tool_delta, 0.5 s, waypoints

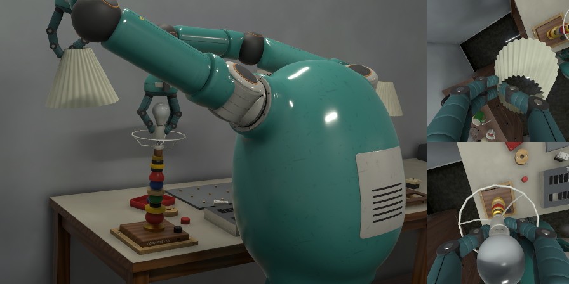R -124 293 1620, -1 100 0, 91 1 41, 19, tips 0 -19 144, 12 17 145, -12 18 145. L -336 99 1445, -21 98 -2, 97 22 9, 0, tips 0 8 145, 12 -6 147, -12 -6 147. Base. Camera 601, 1 19 98, 100 -7 0

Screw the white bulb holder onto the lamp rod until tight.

R500500502501500500485t500521491i500485494m500481492 L501500500t500493497i500505498m500505498 B500500500
